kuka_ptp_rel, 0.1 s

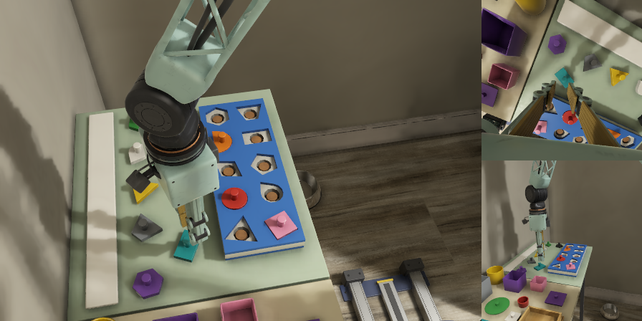R joints 28 39 113 -1 30 -45, 645 -335 865, -2 0 -100, 30 -95 -1, 34. Torso joints 92. Camera 639 133 1644, -11 -61 -79, -98 19 0

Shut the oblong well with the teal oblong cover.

PTP_REL {A1 -0.12, A2 0.43, A3 -0.35, A4 0.03, A5 -0.09, A6 0.10}
